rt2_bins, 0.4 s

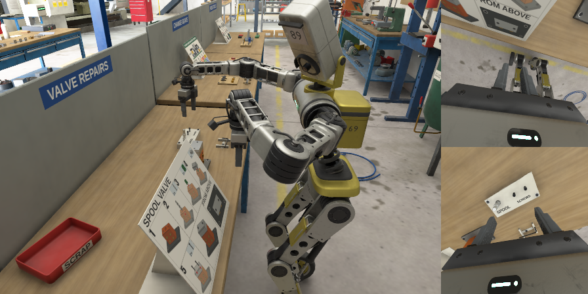R 579 -319 165, 0 0 -100, -32 -95 0, 81. L 312 215 217, 0 0 -100, 0 -100 0, 26. Base. Camera 287 1079 742, 9 -87 -48, -100 -9 -1

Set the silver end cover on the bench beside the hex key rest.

0 105 208 138 128 128 149 32 128 128 128 128 128 128 196 128 128 128
